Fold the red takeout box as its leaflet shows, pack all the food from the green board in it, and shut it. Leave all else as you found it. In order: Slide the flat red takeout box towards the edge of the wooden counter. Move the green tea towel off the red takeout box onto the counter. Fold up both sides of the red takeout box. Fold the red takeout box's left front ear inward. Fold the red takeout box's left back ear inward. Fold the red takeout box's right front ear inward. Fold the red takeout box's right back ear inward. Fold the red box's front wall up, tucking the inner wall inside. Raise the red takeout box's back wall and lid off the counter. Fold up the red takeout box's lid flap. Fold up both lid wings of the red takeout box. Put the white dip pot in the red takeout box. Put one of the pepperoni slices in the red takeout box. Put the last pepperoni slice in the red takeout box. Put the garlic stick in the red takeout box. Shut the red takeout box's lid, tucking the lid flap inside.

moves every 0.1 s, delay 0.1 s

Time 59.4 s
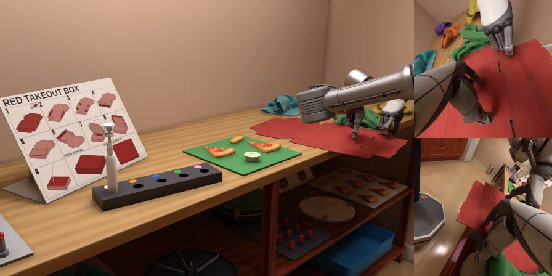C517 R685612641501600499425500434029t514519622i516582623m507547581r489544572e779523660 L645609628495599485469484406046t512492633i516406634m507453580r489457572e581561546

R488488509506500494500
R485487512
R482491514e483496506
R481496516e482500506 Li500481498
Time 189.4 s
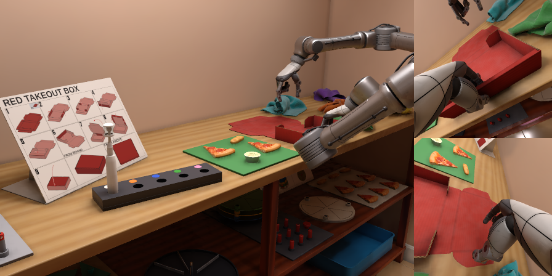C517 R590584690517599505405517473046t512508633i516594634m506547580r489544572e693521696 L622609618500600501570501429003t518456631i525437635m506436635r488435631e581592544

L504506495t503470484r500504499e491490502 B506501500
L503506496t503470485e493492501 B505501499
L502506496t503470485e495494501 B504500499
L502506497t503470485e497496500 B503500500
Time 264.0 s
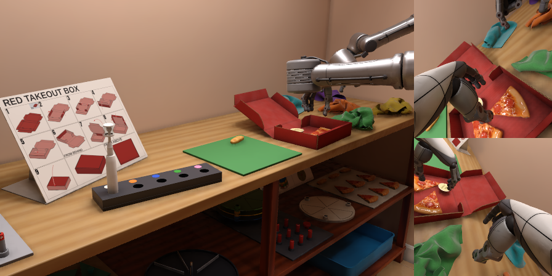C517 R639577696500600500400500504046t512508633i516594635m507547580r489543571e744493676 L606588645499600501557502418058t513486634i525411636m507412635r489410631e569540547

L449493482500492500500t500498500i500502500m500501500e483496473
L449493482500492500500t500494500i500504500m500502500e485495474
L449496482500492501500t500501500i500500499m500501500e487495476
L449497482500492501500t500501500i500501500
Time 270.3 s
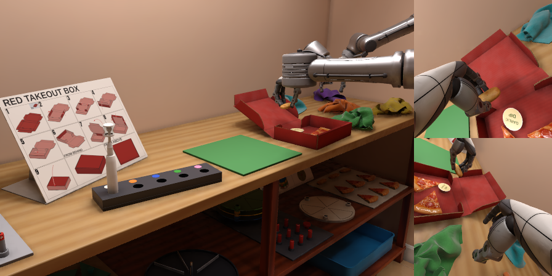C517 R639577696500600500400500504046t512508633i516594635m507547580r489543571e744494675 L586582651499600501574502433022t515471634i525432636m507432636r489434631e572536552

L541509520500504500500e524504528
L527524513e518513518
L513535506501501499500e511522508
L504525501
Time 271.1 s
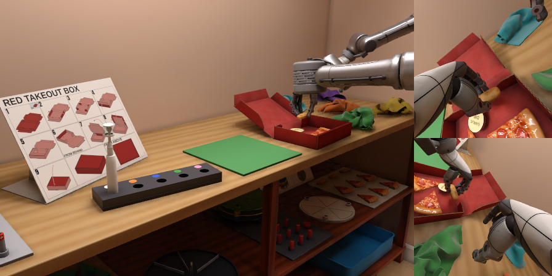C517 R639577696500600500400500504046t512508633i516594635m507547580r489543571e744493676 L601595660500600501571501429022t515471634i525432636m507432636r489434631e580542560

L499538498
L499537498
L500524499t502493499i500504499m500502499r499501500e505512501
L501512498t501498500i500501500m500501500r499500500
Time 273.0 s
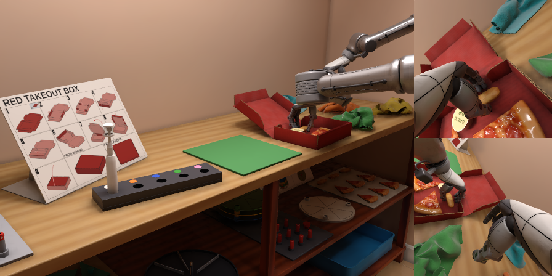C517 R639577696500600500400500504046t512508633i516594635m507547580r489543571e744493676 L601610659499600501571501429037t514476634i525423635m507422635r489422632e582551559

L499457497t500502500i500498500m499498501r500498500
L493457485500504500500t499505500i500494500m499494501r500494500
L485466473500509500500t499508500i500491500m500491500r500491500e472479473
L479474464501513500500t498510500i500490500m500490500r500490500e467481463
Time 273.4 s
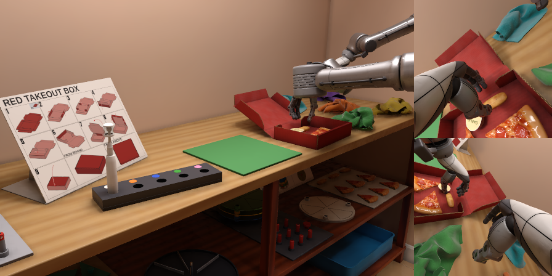C517 R639577696500600500400500504046t512508633i516594635m507547580r489543571e744493676 L599595656499600501568502427045t514480634i525418635m506418636r489418632e575542553

L476477459501515500500t498511500i500490500m500490500r500490500
L475479457500515500500t498511500i500489500m500490500r500490500
L476480457500515500500t498511500i500489500m500489500r500490500
L477480458500515500500m500493500
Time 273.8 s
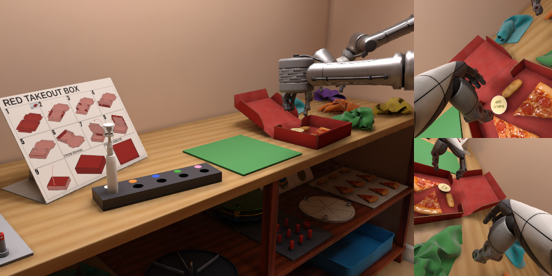C517 R639577696500600500400500504046t512508633i516594635m507547580r489543571e744493676 L589585639498600503550503414072t511493634i525404636m506405636r489404632e561536532

L478480461500514500500e482484453
L485488474e490486471
L495495490499503499500e497494490
hold
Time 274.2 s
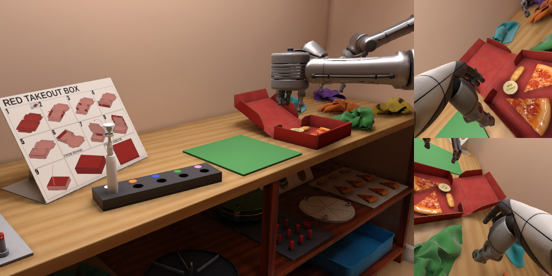C517 R639576695500600500400500504046t512508633i516594635m507547580r489543571e744493676 L582579626498600504537504407083t510499634i525399635m506400636r489399632e556531518

L500500500500500500500
hold
hold
hold
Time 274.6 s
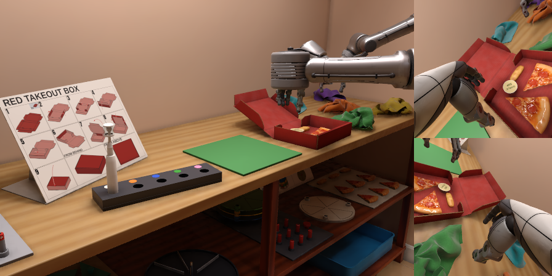C517 R639577696500600500400500504046t512508633i516594635m507547580r489543571e744493676 L582579626499600503536503407083t510499634i525399635m506400636r489399632e556531518

hold
B500500497
B499501487
B498501472
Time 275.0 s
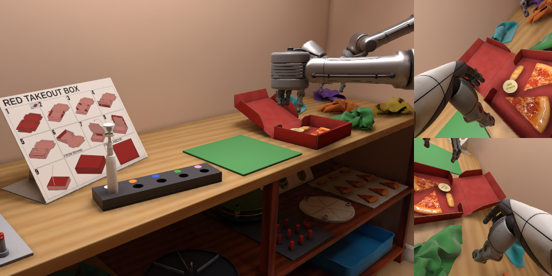C517 R640577696500600500400500505046t512508633i516594635m507547580r489543571e746493675 L582579627499600503535503407083t510499634i525399635m506400636r489399632e556531520

B497502458
B496503447
B496503438
B496503432
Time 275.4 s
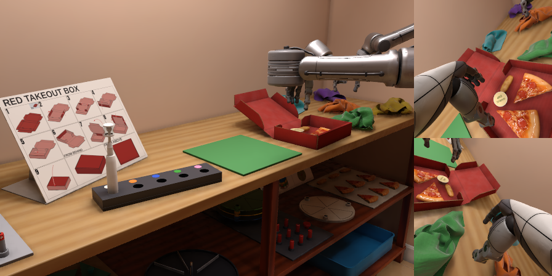C517 R664577701500600500402500518046t512508633i516594635m507547580r489543571e769493664 L598579641499600503522503403083t510499634i525399635m506400636r489399632e557531541

B496503428
B495503428
B495503431
B496503436
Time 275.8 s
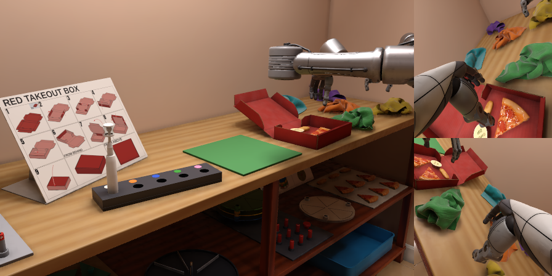C517 R703577703500600500408500539046t512508633i516594635m507547580r489543571e797493644 L625579658500600503501503400083t510499634i525399635m506400636r489399632e563531569

B497503445
B497502457
B498501470
B499501485
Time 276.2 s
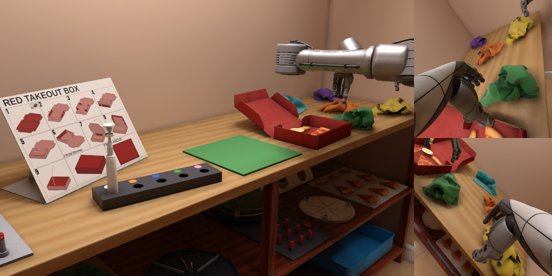C517 R730577699500600500415500553046t512508633i516594635m507547580r489543571e812493629 L646579667500600503486503401083t510499634i525399635m506400636r489399632e570531586

hold
hold
hold
hold
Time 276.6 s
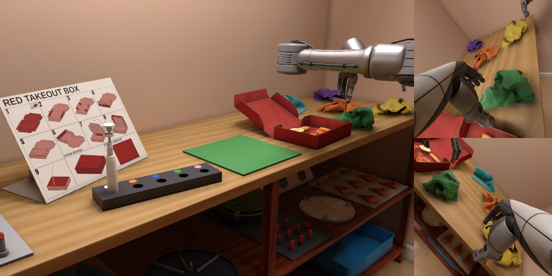C517 R732577698500600500416500554046t512508633i516594635m507547580r489543571e812493628 L647579667501600503484503401083t510499634i525399635m506400636r489399632e571531587

Rt500499500i500501500 L497498497
Rt499496501i500504501 L478497492500497500500
R495499496t499492501i501508501 L457495486500493500500
R478499487501498500500t498490500i500509500 L446494483500492500500
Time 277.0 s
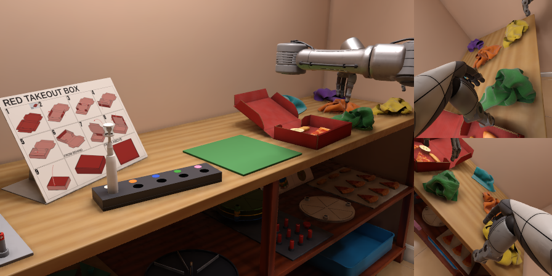C517 R733577698500600500416500554051t511505634i516597635m507547580r489543571e812493628 L642579665500600503487503401083t510499634i525399635m506400636r489399632e565531580

R462500477501497501500t498490500i500510500 L445494483500492500500e474492466
R455502473500497501500t499491499i500509499 L447494484500492500500e476490466
R455503473500497502500 L449494484500492500500
R455503473501496502500 L448493484500492500500
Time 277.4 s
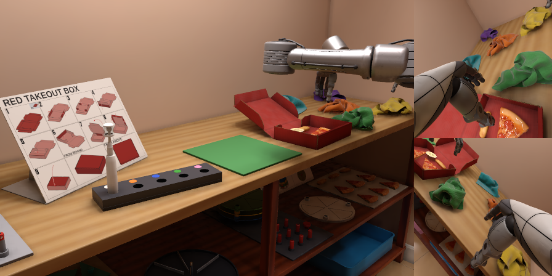C517 R716577689499600501414499551069t509493634i516609635m507547580r489543571e807493634 L618576659500600504500504400083t510499634i525399635m506400636r489399632e554527564

R454502472501496502500t500499500 L448494484499492500500
R454502472501496502500e474504523 L447494484499492500500
R454502472500496502500 L447494484500492501500
R454502472500497502500 L447494484500492501500
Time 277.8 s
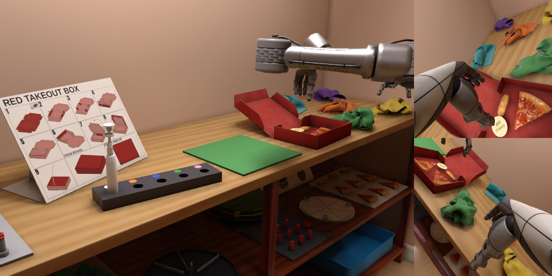C517 R696579678497600502411497545071t509491633i516609635m507547580r489543571e797495643 L595574652500600503512503401083t510499634i525399635m506400636r489399632e547524548

R455502473501497502500 L448494484500492500500e492488468
R455502473501496502500 L449494486500492500500
R455502473500496502500 L450494491500492501500
R455502474500496502500e460511521 L452495499
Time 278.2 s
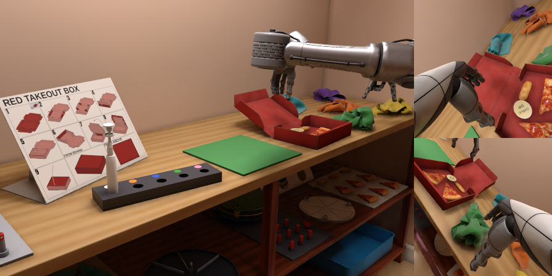C517 R676580666495600502409495541071t509491633i516609635m507547580r489543571e783500652 L572571646499600504523504403083t510499634i525399635m506400636r489399632e544520535

R455503474501496502500e457509519 L453496509499498500500
R456502474501497502500 L455497519499501500500
R456502474501497502500 L458498527499503500500
R456502473500496502500 L460498532499504501500
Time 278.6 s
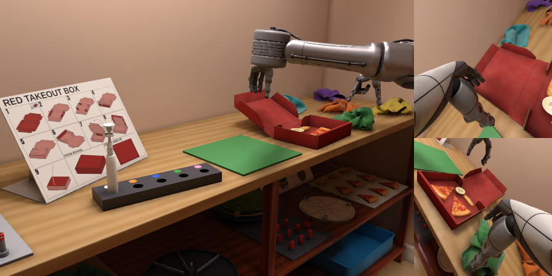C517 R656581655493600503407493536071t509491633i516609635m507547580r489543571e764504660 L551571651500600502525502403083t510499634i525399635m506400636r489399632e545519539

R457503473500496502500 L460498534500504501500
R460503471501496502500e455511507 L460498535500504501500
R465504467501497503500e457511504 L463498533500504501500
R473506461502500503500e460519503 L479498520500503501500
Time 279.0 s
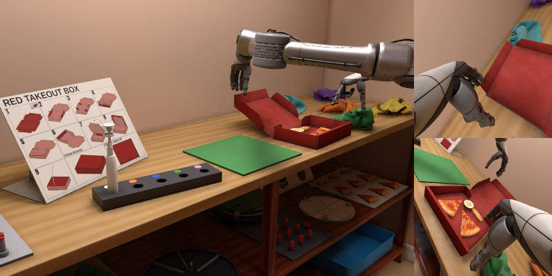C517 R637583643491600503405491530071t509491633i516609635m507547580r489543571e744508663 L533570666501600500519500402083t510499634i525399635m506400636r489399632e550522555

R480508457503503502500e459524501 L495499507
R486509451503505502500e456524498
R490511448504505503500e455524496
R491512449504504503500e451524490
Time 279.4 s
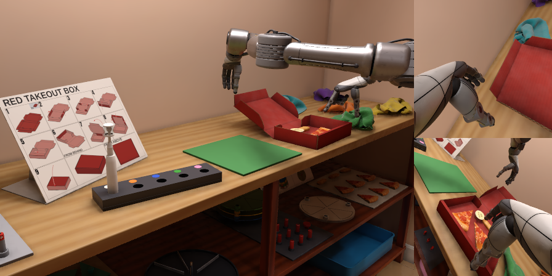C517 R628587623488599508407486535071t509491633i516609635m507547580r489543571e724518662 L529570670500600500517500401083t510499634i525399635m506400636r489399632e551522558

R491513450503504502500e450523488
R491513449503505502500e445522482
R492511452503504502500e447520478
R496506470502502501500
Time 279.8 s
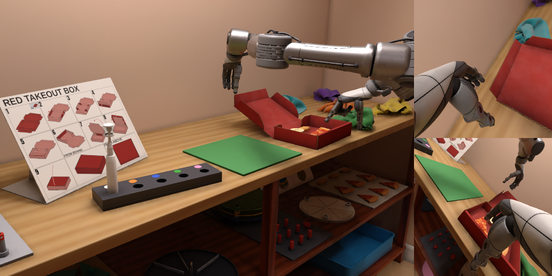C517 R624593602486598513410481540071t509491633i516609635m507547580r489543571e701527654 L529571670500600500517500401083t510499634i525399635m506400636r489399632e551522558

R500501490
R502500499
R502499501500500500500
hold
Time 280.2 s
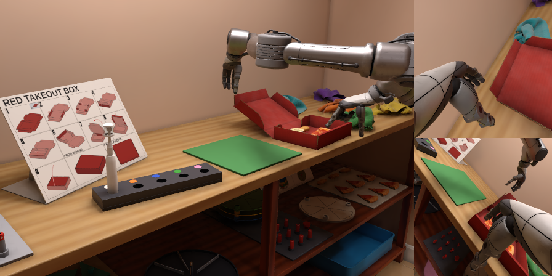C517 R623594597485598515411480541071t509491633i516609635m507547580r489543571e698528653 L529571670500600500517500401083t510499634i525399635m506400636r489399632e551522558

hold
hold
L503498499
R503499500 L504498499
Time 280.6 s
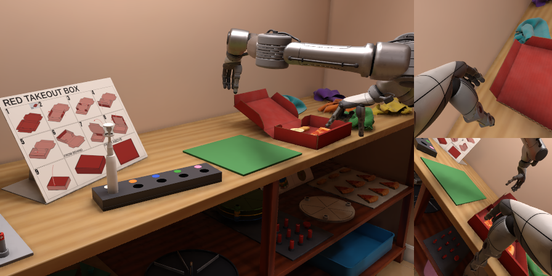C517 R622594597485598515411481541071t509491633i516609635m507547580r489543571e698528652 L529571670500600500517500401083t510499634i525399635m506400636r489399632e551522558

hold
L502498499
hold
hold
R503517502 L502518503
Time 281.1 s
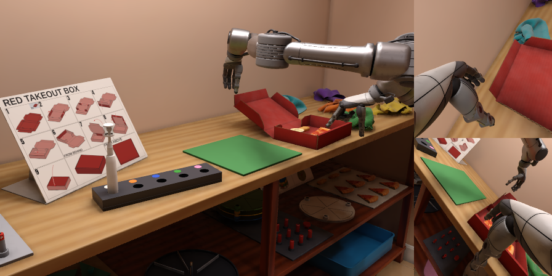C517 R623594597485598515411481541071t509491633i516609635m507547580r489543571e699528653 L529570670500600500517500401083t510499634i525399635m506400636r489399632e551522558

R504532504e506525502 L503537505
R501531506e505522501 L503544504
R498521505e503515500 L503539500
R499510502e502508500 L506529494
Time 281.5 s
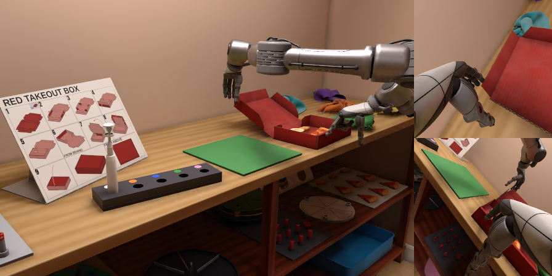C517 R623605599485598515411481541070t509491633i516608635m507547580r489543571e700537653 L530585672500600500517500401083t510499634i525399635m506400636r489399632e552530559

R501503500e502502501 L511517490
Ri500503499 L513500487500501500500e496496489
L513488487500503500500i500501500e495490490
Ri500504499 L511480488500506500500
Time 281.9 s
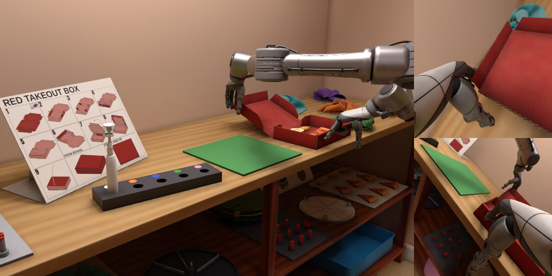C517 R623607599485598515411481541070t509491633i517608636m507547580r489543571e700538653 L533590667500600500516500401084t510499634i525398635m506400636r489399632e549529554

Ri500505498 L511478488500510500500
Ri499506498 L510477488500514500500i501504501
Ri499507498 L510479488499517500500i501505501
Ri499508498 L511480487499519500500i502506501
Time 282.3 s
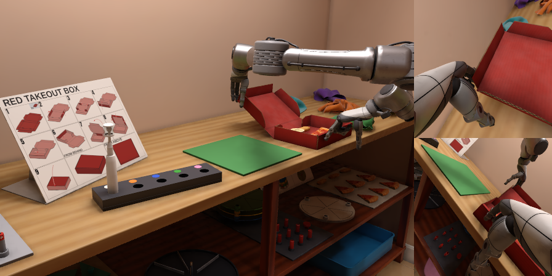C517 R623607599485598515411481541070t509491633i517607636m507547580r489543571e700538653 L537581663500600501500501400085t510499634i524396635m506400636r489399632e548525549

L511479488499520500500i502506501
Ri499508497 L511480487499520500500i503507501
Ri499509497 L512480486499520499500
L516481483498519499500
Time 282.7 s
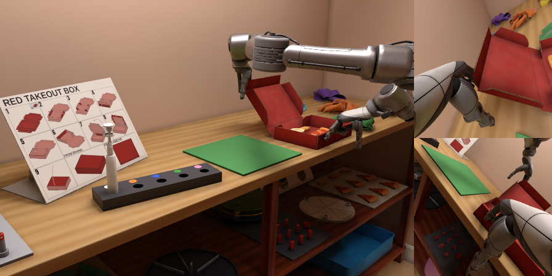C517 R623607599485598515411481541070t509491633i517608635m507547580r489543571e700538653 L541572658500600502472501404084t510499634i524398635m506400636r489399632e547522547

Ri499509497 L520482480497519498500i502504501
Ri499505498 L523483478496518496500e500493501
L526485476494516494500e501493499
Ri499502499 L528488474493515492500i500499500e501497499
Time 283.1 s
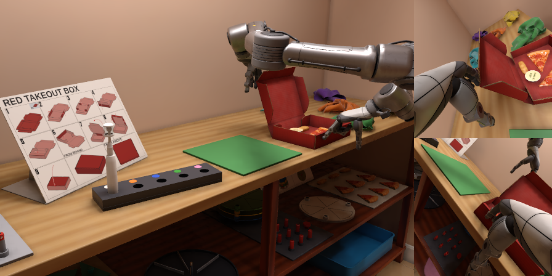C517 R623607600486598515411481541073t509491633i516614634m507547580r489543571e700538653 L549565649504600497447499415081t510499634i526403636m506400636r489399632e547519544

Ri499501499 L528492474493514491500e500501501
Ri500499500 L518494484495509494500i499498500
Ri500499500 L507497494i499498500
Ri500498501 Li499498500
